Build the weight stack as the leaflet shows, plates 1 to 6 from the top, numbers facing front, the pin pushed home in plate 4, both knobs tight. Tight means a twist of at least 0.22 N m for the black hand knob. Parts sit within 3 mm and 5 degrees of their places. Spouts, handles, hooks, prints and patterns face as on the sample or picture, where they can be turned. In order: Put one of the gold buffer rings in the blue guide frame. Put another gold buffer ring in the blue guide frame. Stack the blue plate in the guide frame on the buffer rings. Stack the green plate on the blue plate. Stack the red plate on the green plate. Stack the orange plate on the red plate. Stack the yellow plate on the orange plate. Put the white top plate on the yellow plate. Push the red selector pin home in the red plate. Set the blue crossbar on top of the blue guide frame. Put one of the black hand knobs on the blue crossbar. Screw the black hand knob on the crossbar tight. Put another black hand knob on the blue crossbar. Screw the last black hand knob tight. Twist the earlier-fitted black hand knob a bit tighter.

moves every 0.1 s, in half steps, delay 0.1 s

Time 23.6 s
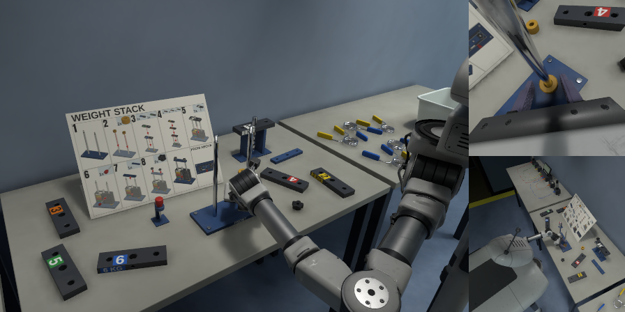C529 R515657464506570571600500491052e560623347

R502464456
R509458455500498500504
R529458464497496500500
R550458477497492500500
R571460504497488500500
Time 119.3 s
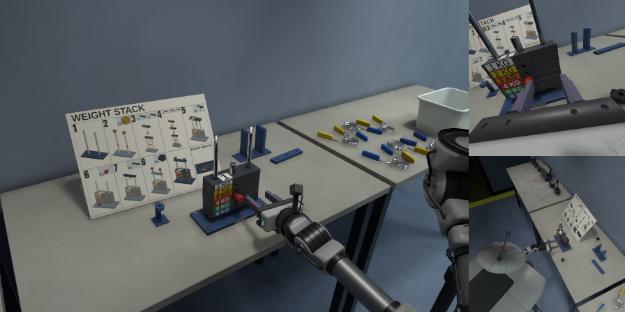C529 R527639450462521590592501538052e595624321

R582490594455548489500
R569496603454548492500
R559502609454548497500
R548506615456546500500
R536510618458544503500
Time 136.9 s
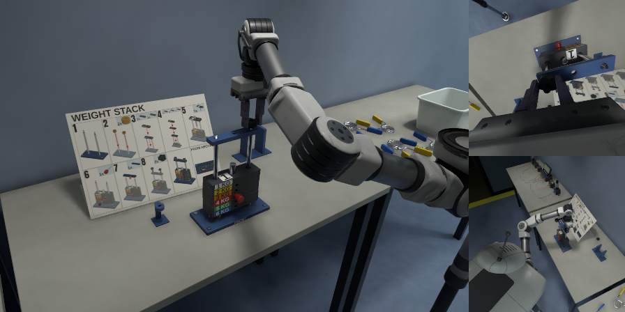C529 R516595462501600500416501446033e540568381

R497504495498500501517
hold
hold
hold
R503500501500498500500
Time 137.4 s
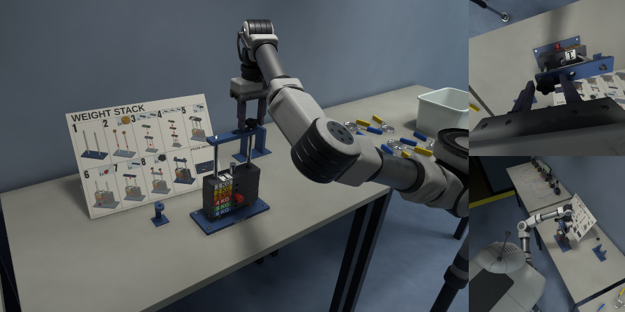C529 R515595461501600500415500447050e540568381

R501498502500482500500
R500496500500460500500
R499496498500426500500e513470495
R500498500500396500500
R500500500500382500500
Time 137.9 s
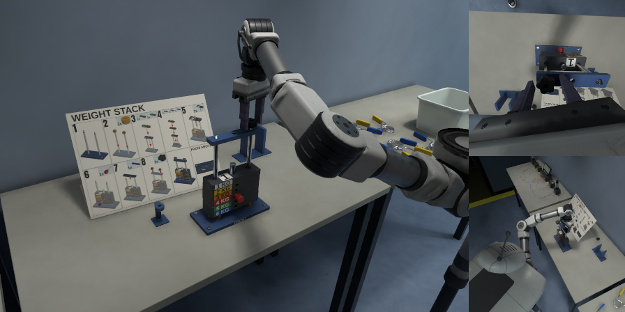C529 R515595461501600499443500418050e542565380

R500500500502378499500
R500500500502378499500
R500500500502380499500e510486497
R500500500500380500500e499506498
R500500500500378500500e499504498
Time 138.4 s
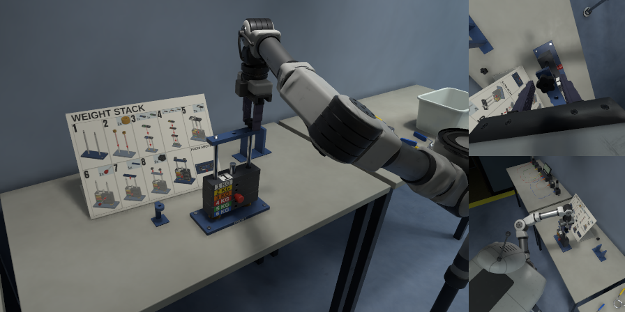C529 R515595461501600500547500412050e546557379

R500500500502378499500e496504498
R500498500502378499500e500502496
R500500500502380499500e499502498
R500500500500380500500e503496501
R501500502500378500500e502498499
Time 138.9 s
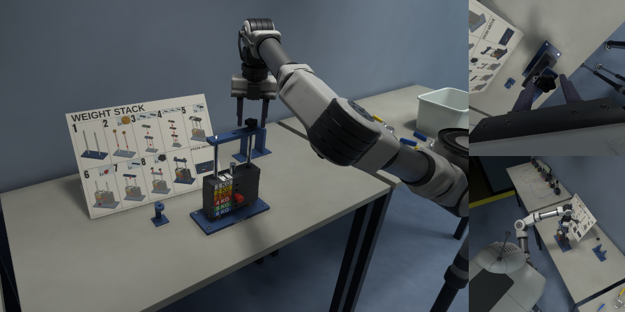C529 R515595461500600501600500503050e545558378

R501500502500378500500e498504501
R498500501502378499500e500500500
R498500501502378499500e498504501
R498500501500380500500e501496502
R500500500500380500500e499500503
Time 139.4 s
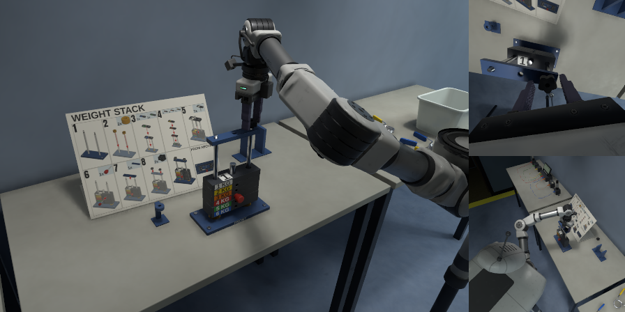C529 R515595461500600501541500591050e545558379

R500500500500378500500e501496502
R500500500502378499500e497504502
R498500501502378499500e501496502
R497500499500380500500e499500503
R499500498500380500500
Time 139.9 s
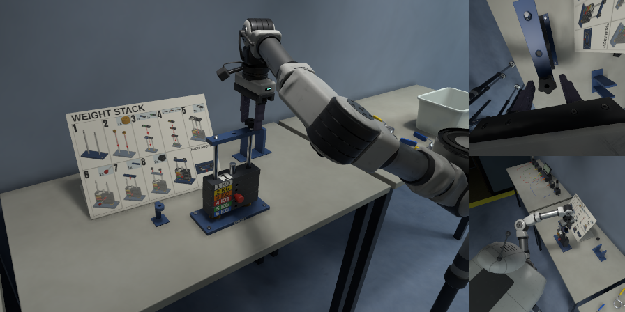C529 R515595461500600500437500578050e545557379

R499500498502384499500e512480500
R499500498500408500500e503496501
R500500500500440500460e494510501
R500500500500466500460
R500500500500480500460
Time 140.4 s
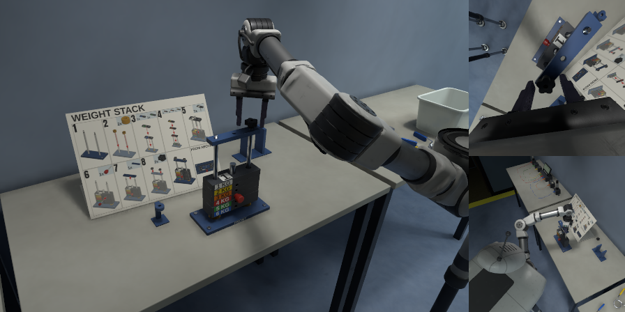C529 R515595461500600499400500508050e546556379

hold
hold
R499500498500500500465
R497500499
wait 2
R497500499500522500500
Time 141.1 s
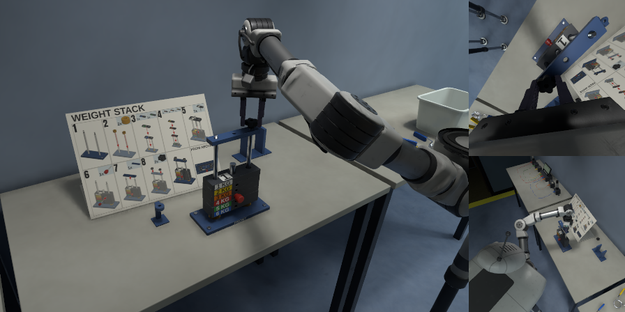C529 R515595461500600499400500502033e546555379

R497500499500550500500
R498500501500584500500
R498500501500608500500
R500500500500620500500
R500500500498622501500e481540504
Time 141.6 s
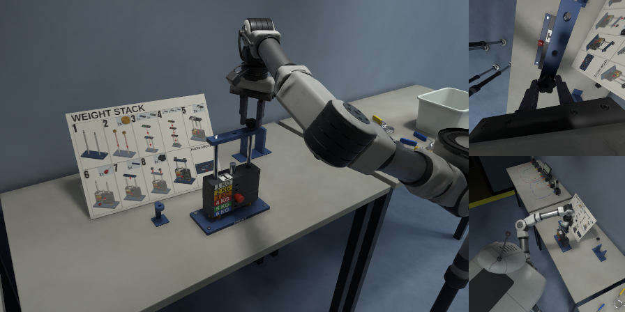C529 R515595461500600500416500554033e544560380

R500500500498622501500
R502500499498620501500e496512500
R502502499498620501500
R503502498498622501500e502496496
R503502498498622501500
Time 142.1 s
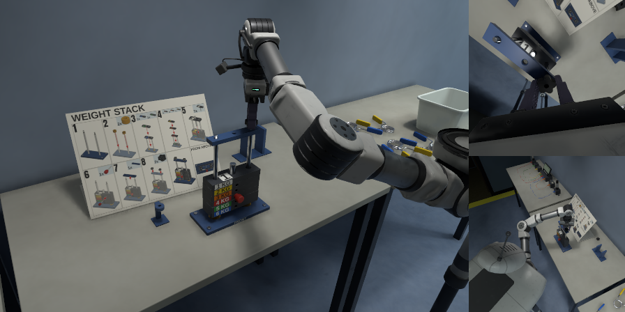C529 R515595462499600500510500599033e541567381

R502502496498622501500e504492495
R502502496498622501500
R503502494498622501500e502496496
R501502495498622501500e502498496
R501502495498620501500e504492495
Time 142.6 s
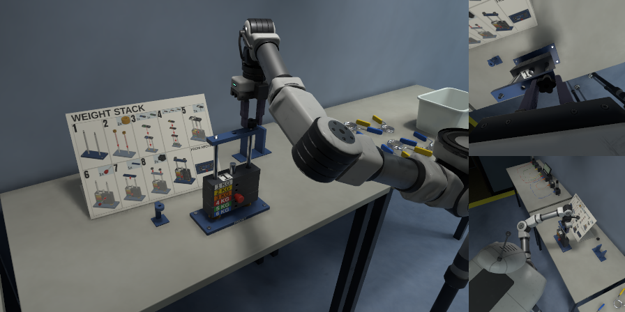C529 R516595462500600501594499535033e541567380

R500502493498620501500e501498497
R500502493498622501500e502496496
R500502493499622503500e500500500
R499502494499620503500e499504498
R498502492498620504500e502498499
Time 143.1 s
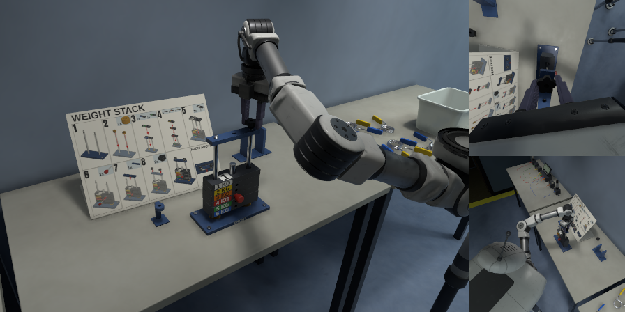C529 R516595461501600501573500431033e541566380

R496500493498622504500e502496499
R497500495499622503500e503494498
R497502495499620503500
R495500496499620503500e502496499
R495500496499618503500
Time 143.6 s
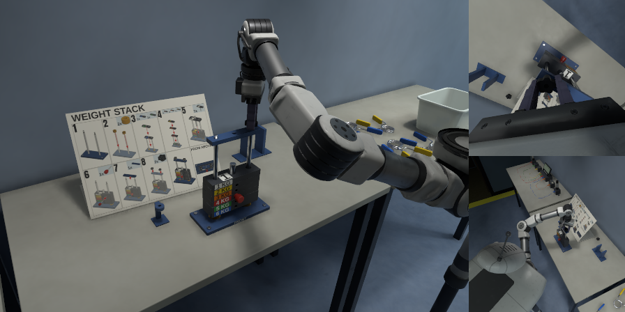C529 R516595461501600500472501404033e541567380

R496500498499596503500e497506502
R496500498498568501517
R496500498499536503500
hold
hold
